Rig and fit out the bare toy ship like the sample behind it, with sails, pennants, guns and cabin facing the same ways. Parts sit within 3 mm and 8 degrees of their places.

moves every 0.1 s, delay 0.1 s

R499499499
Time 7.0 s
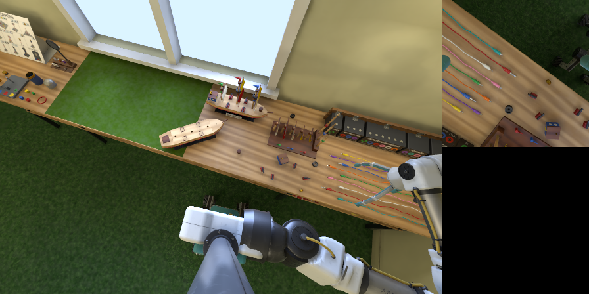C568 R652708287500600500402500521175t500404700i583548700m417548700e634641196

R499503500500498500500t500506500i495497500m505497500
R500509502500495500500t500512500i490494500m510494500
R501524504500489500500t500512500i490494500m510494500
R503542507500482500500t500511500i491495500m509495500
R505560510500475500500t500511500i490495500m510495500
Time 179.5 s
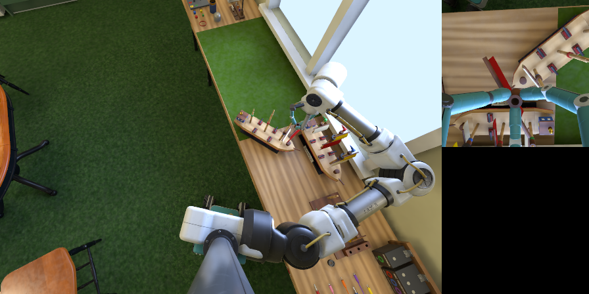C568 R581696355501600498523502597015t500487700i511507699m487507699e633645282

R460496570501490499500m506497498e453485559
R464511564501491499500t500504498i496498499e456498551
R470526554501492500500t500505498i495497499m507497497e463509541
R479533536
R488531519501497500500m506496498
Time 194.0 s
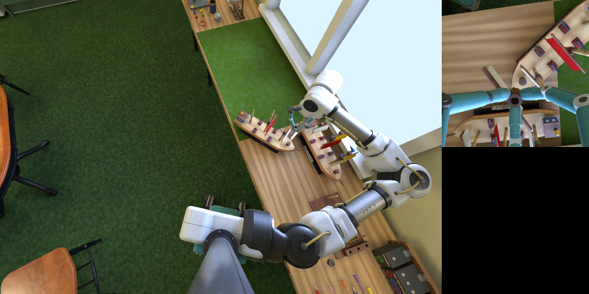C568 R583704354501600499532501595014t500486699i511507699m488507699e632648283

R446470560501492500500e451470557
R446470560501492500500e446469554
R447470559501492500500e442472550
R450474555501493500500e440480547
R455483550501494500500e443487540
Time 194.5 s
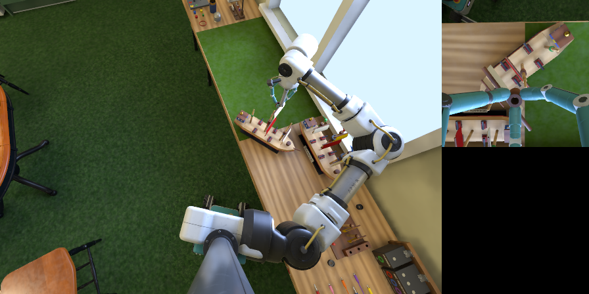C568 R561691380501600499520501598014t500486699i511507699m488507699e612637307

R462506542501495500500
R470532533501496500500
R479557523501497500500
R487571515501498500500
R492578508e497541507
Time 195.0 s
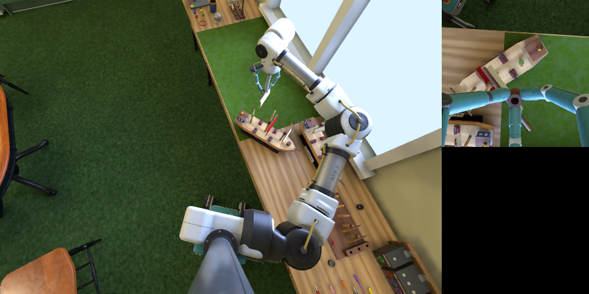C569 R548693396501600499514501599014t500486699i511507699m488507699e594638320

R494577503501499500500e500540503
R496564501e500530502
R497548499e500523501
R498526499e501514499
hold
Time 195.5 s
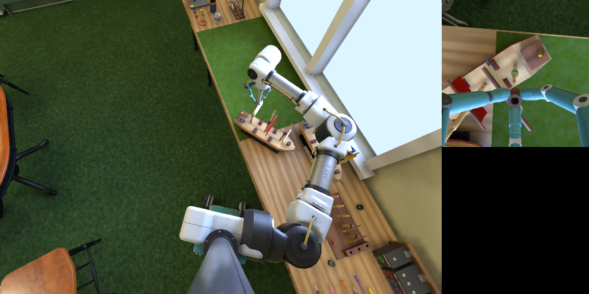C569 R545722399501600499512501599014t500486699i511506699m488507699e593652322

hold
R499500499
hold
hold
hold
hold
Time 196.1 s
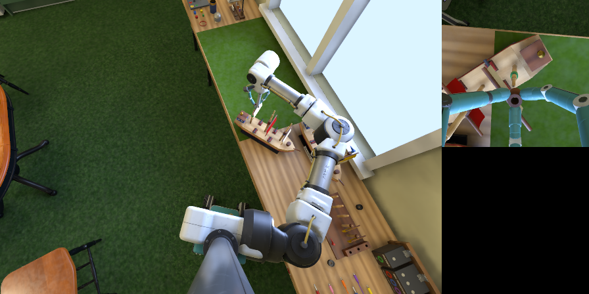C569 R545728399501600500512500599014t500486699i511506699m488507699e593655321

R498498498
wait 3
R498504498499502499500
R498510497499503499500
R497515497499504499500
R497516497499503499500
R498516498
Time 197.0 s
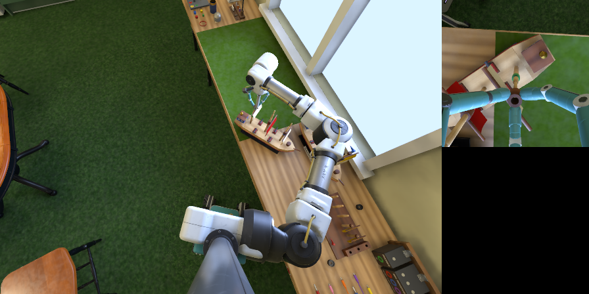C569 R544731399501600499515501599014t500486699i511506699m488507699e593656322

R498515499500501499500
R499518499
R499520499
R499523498
R499523499
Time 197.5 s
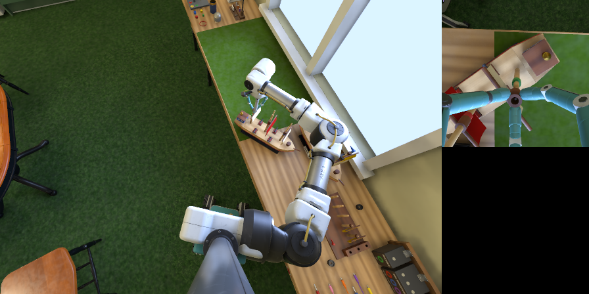C569 R544739398502600498516501599014t500486699i511506699m488507699e592660322

R498522499
R498520499
R498515499i494498498m506496498
R499512499
hold
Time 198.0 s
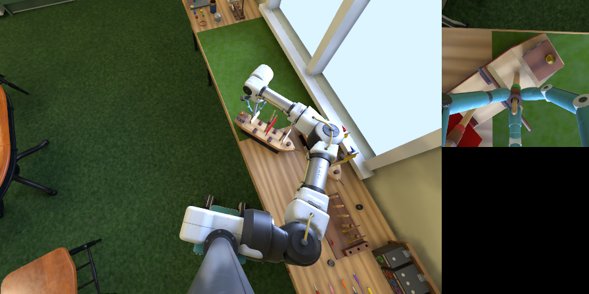C569 R544747398502600498516501599014t500486699i511507699m488507699e591665322

hold
Rt500503499i496497499m504497499
R499499499
hold
hold
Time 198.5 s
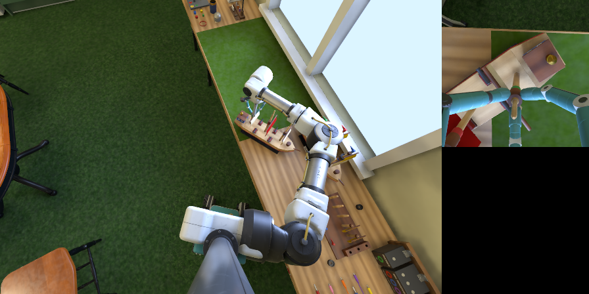C569 R544749399502600498516501599015t500486699i511507700m488507699e591666322

Rt500502499i498499499m502498499
Rt500501500i500501500m499500500
Rt500499500i501501500m499501500
Rt500498500i501501500m499501500
Rt500497500i502501500m498501500
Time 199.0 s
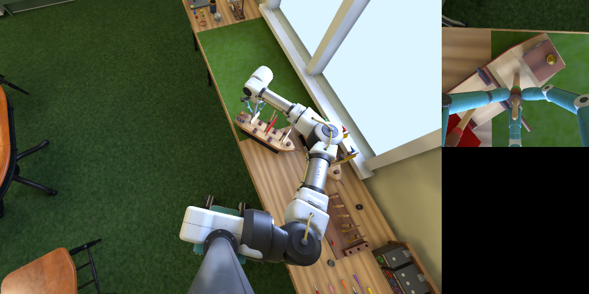C569 R544749399502600498516501599017t500485699i512508700m486508699e591666322

Rt500497500i503501500m497501500
Rt500492500i508504500m493504500
Rt500488500i511506500m490506500
hold
hold
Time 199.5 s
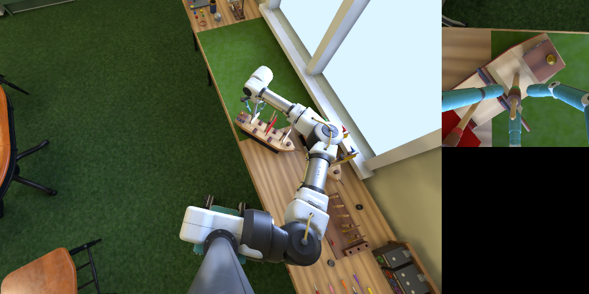C569 R544749399502600498516501599038t500474699i521513700m478512699e591666322

hold
Ri501500500
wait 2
R499494499
R499485499e502492500
R499469499e504482500
R499449499e504473501
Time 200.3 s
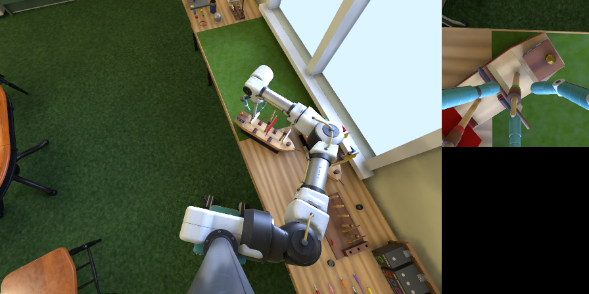C569 R544746398502600498516501599045t500471699i525515700m475514700e591665322

R501433496e506466500
R505423491e511462496
R514424481
R526432469
R537448457
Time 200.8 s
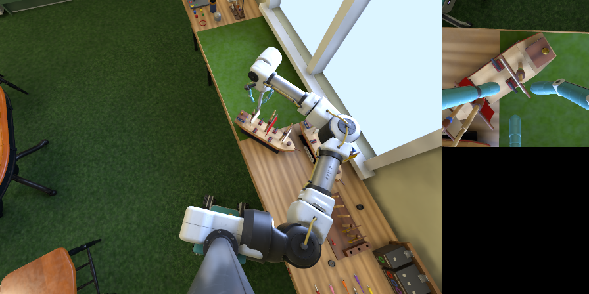C569 R547719395502600499516501599045t500471699i525515700m475514699e596651320

R546467447
R551486441
R553502438499500501500e560503443
R553513438
R552520439
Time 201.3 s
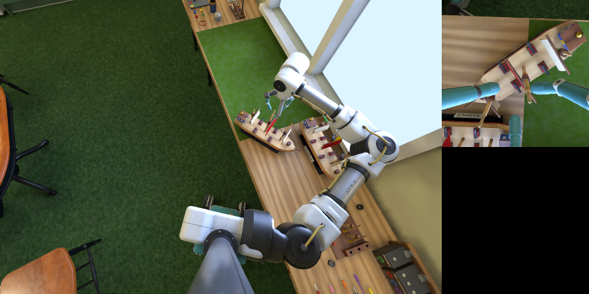C569 R566710375502600499516500599045t500471699i525515700m475514699e617646304

R551526440
R550528441
R551530442
R552530443
R553531444500500500500
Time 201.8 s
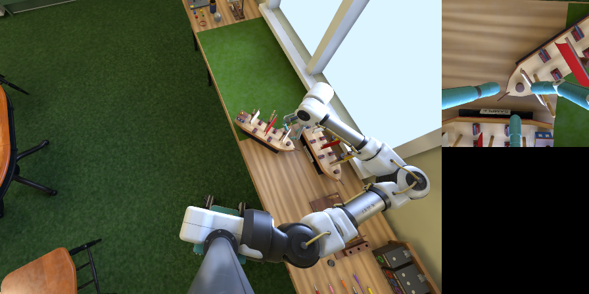C568 R587721352501600499516501599045t500471699i525515700m475514699e635652279

R554530445
R555531446
R557530447
R558530449
R559530450
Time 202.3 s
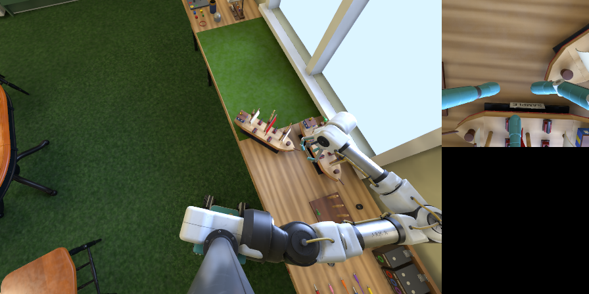C568 R607733333501600499516501599045t500471699i525515700m475514699e643656250

R559531451
R560531451
R561531453
R563530454500500500500e493494455
R563530456e493495462
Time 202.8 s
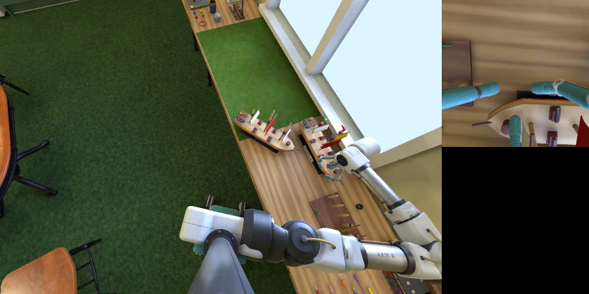C568 R631746314500600499516501599045t500471699i525515700m475514699e643654225

R564530456
R564530457
R565530458
R565531459
R565532460
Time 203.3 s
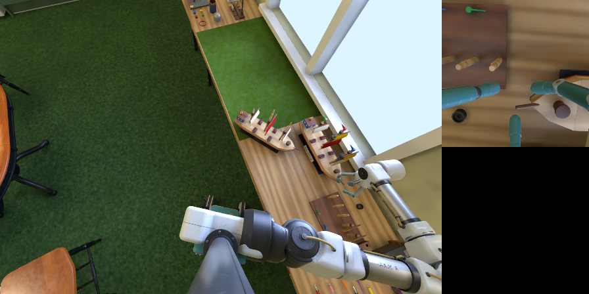C568 R660759296500600499516501599045t500471699i525515700m475514699e641651213

R564534459
R563536460
R560538462501500499500
R556542464
R546540471
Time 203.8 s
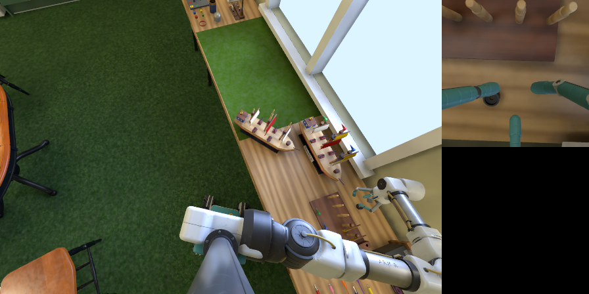C568 R685774280499600499516501599045t500471699i525515700m475514699e641652214

R532535479
R517525488
hold
R501505497
hold
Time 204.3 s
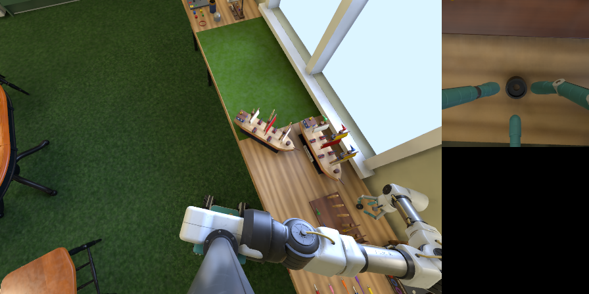C568 R696786274500600500516500599045t500471699i525515700m475514699e642656221

hold
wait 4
R497498500
hold
hold
hold
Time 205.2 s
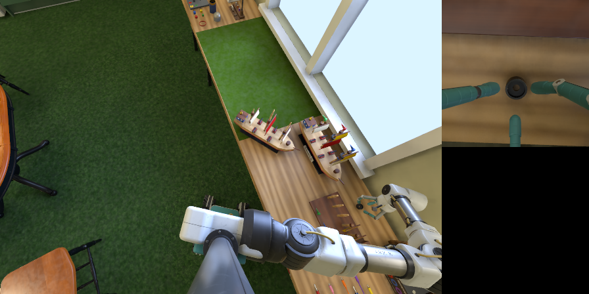C568 R696786274500600500516500599045t500471699i525515700m475514699e642657222

R496505499500500501500
R495513499
R495520499
R496521499
R497516500
R498508499
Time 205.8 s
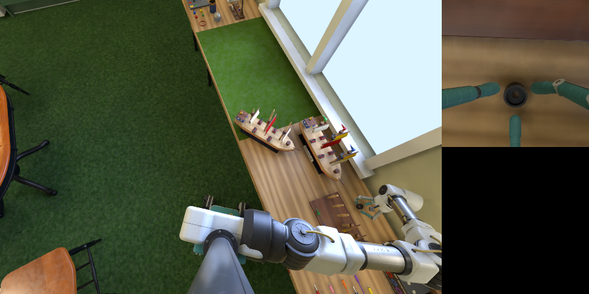C568 R695791274499600500516500599045t500471699i525515700m475514699e642659225

hold
hold
hold
Rt500502500i497498500m503499500
Rt500504500i495497500m504498500
Rt500504500m504498500
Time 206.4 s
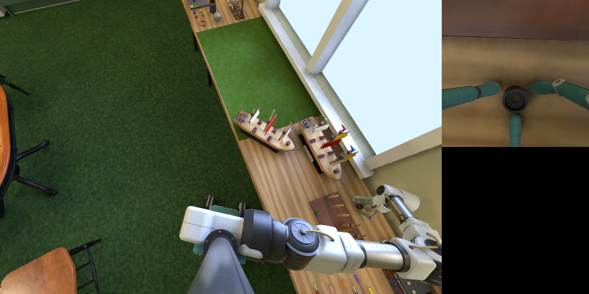C568 R695794274499600500516500599043t500472699i524514700m476514699e642660226

Rt500504500i495497500m504497500
Rt500504500m504498500
Rt500504500
Rt500504499i494497498m505497498
Rt500505499i492495498m507496498
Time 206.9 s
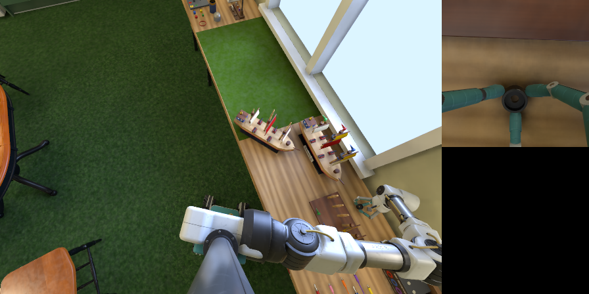C568 R695794274499600500516500599030t500478699i518511700m481511700e643660226

Rm507495498
Ri493496498m507496498
Rt500505499
Rm507497498
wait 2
R496488500
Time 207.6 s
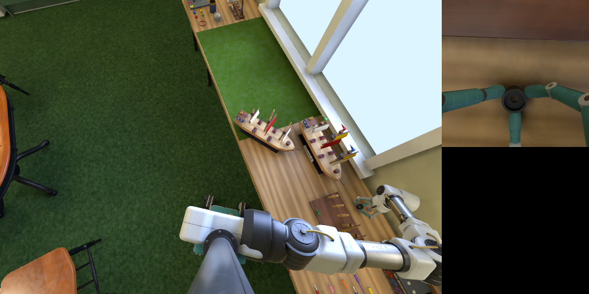C568 R695794274499600500516500599028t500479699i516510699m482510699e642660226

R492478503
R479462510
R465451519
R451446527
R442446532
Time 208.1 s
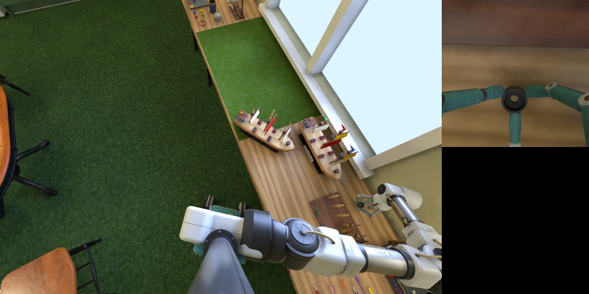C568 R691787275499600500516500599028t500479699i516510699m482510699e642655220

R437449536500500501500
R435452537
R434454538
R434455539
R434456540
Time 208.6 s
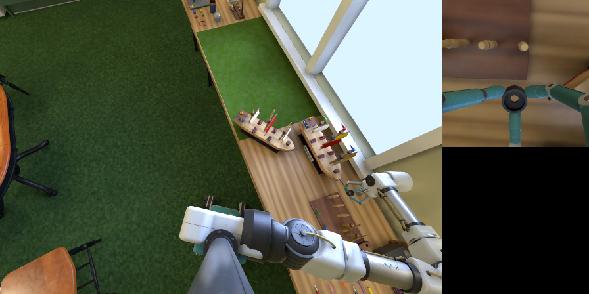C568 R666766291499600500516500599028t500479699i516510699m482510699e640650213

R435456542500500501500
R436457545
R438457547
R440457549
R442456550
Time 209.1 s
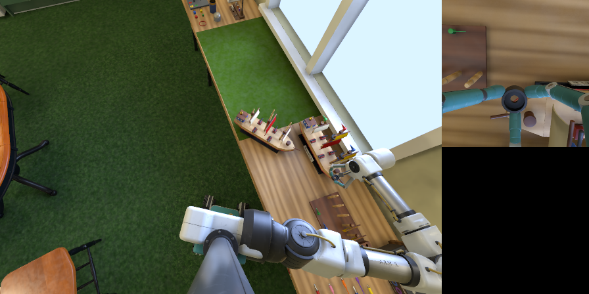C568 R641749308499600500516500599028t500479699i516510699m482510699e642652219

R443456552500500501500e505511553
R444456554e503508559
R447456556
R449457558
R450457559500500501500i494495498
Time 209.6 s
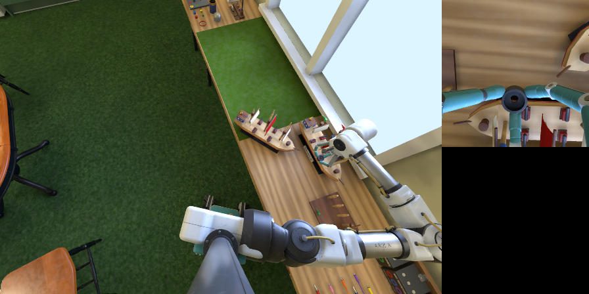C568 R619732329498600500517501599028t500479699i516510699m482510699e644657241

R451458560
R451459561
R451461563e476492574
R452468562e472492570
R454477558e470491564
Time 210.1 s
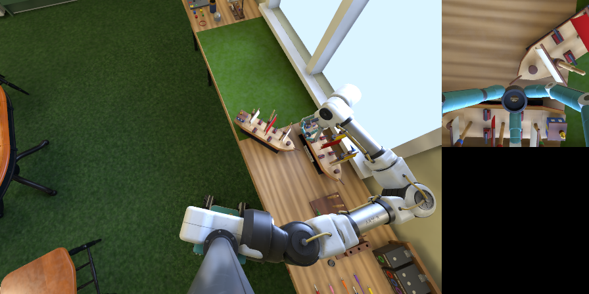C568 R600716353497600499517501599028t500479699i517509700m482510699e638656270

R464492544
R476504528
R488507513
hold
hold
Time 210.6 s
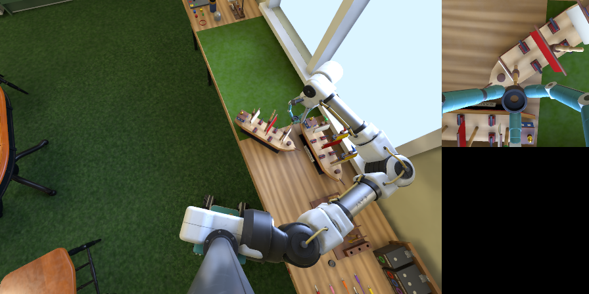C569 R588711369497600499517502599028t500479699i517509700m482510699e629654288

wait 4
R499499499
hold
hold
R499504498
R499510497
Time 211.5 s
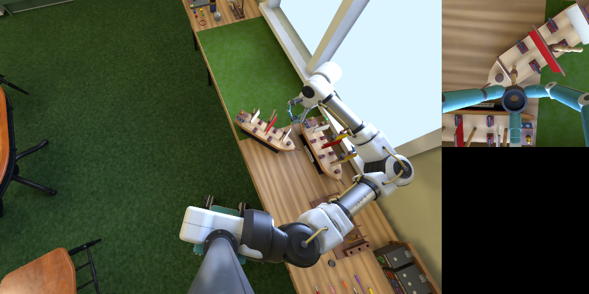C568 R587712370497600500517501599028t500479699i517509700m482510699e629654289

R499515497i493497498m506497499
R499516497500500499500
R499515498
R498514499
R498519499i495496498m505497498
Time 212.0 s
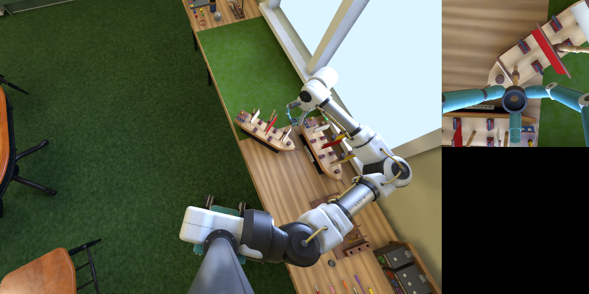C568 R587718369497600499517501599028t500479699i516510699m482510700e629656288

R498525499t500503499i496497499
R498531499i497497499m504498499
R499534499
R498536499t500504499i494496498m506497499
R498536499m507496498
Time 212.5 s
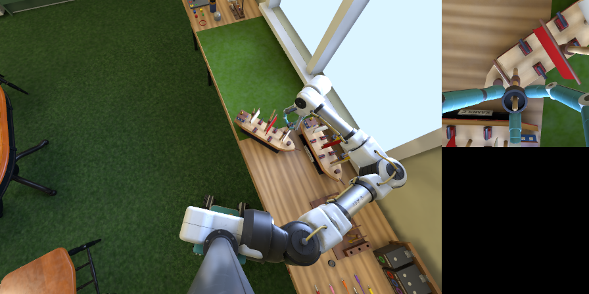C568 R587730369498600499517501599028t500479699i517510700m482510700e629661287

R498533499
R498529499m506497498e499510498
R499521499
R499514499i495496498
R499507499
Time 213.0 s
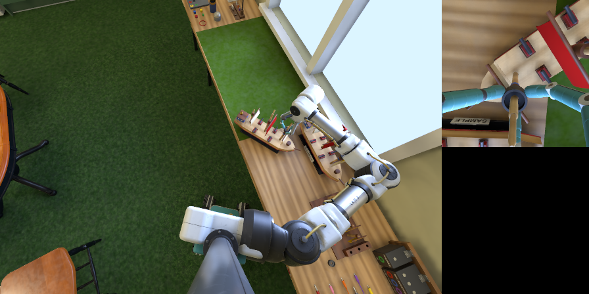C568 R587743369497600499517501599028t500479699i517510700m482510700e629667287

Ri495497498
hold
Ri493496498
Rt500505499
hold
Rt500502499i497498499m503498499
Rt500499500i501500500m501500500
Rm499500500
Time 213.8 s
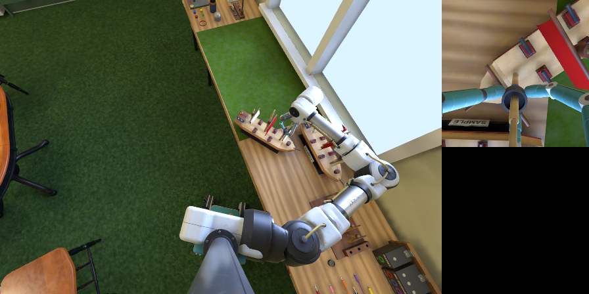C568 R587744369498600499517501599028t500479699i517510699m482510699e629668287

Rt500498500i502501500m498501500
Rt500498500i502501500m498501500
Rt500497500i502502500m498502500
Rt500495500i506504500m494503500
Rm495503500
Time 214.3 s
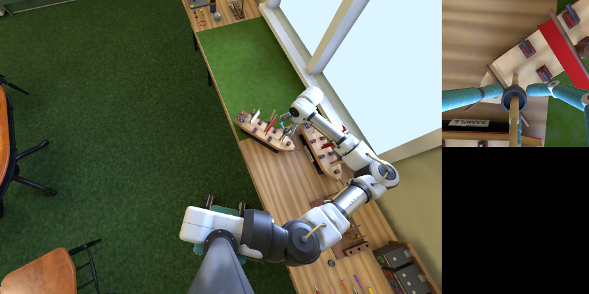C568 R587744369498600499517501599035t500475699i520511700m480512700e629668287

hold
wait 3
R498494499
R498485499
R499467500
R499447500
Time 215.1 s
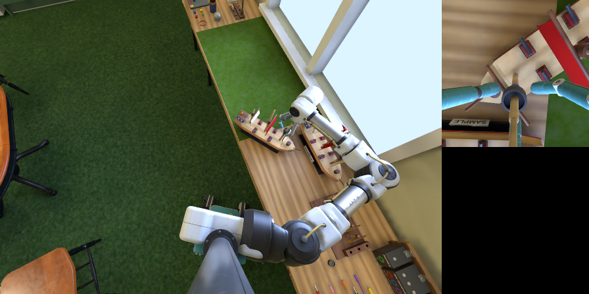C568 R587744369497600499517501599045t500472699i525514700m475514700e629667287

R499434499
R500433497
R505445487500498500500e508478490
R513464470500494500500e516484474
R523484452500491500500e525491453
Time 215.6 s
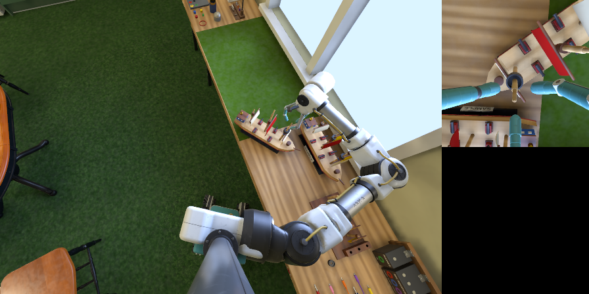C568 R588721369497600500516500599045t500472699i525514700m475514700e630659287

R531500437500488500500e529496438
R535512430500487500500
R537520427500486500500
R536524426499486500500
R536526426499486499500
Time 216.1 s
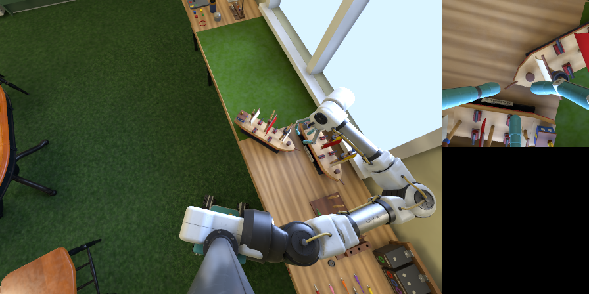C568 R598719349498600500503500600045t500472699i525514700m475514700e641657263

R534527426499487499500
R533528426500487499500
R532529426500487500500
R530529425500486500500
R529529425500486500500
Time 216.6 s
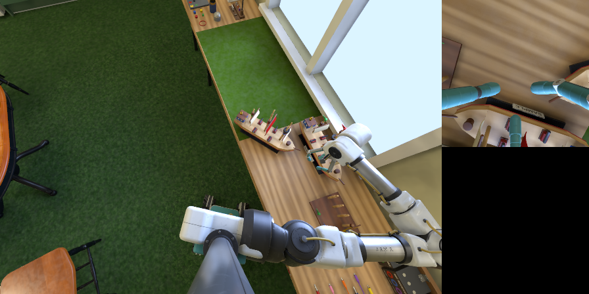C568 R614732317498600500482500598045t500472699i525514700m475514700e644654230

R527529424500486500500e480477422
R525528424500486499500e475476426
R523528423500486499500e471475430
R521529422500486499500e468473437
R519529421499487500500e466473441
